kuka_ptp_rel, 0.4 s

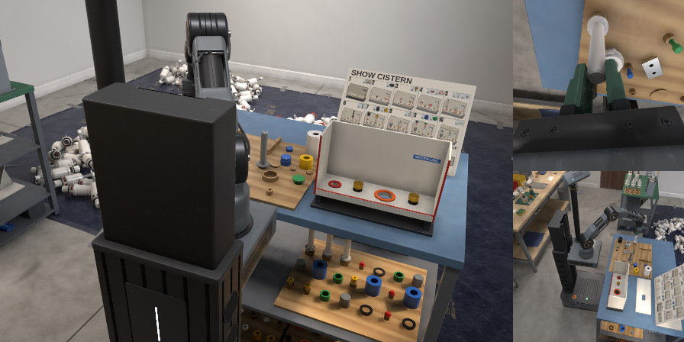R joints -32 39 78 0 63 12, 517 287 159, -1 0 -100, 34 -94 0, 18. Torso joints 483. Base. Camera -730 -365 701, 83 29 -48, 35 -94 3

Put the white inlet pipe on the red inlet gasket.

PTP_REL {A1 0.75, A2 -4.41, A3 0.64, A4 0.00, A5 3.81, A6 -1.73}
GRIP(9.4)
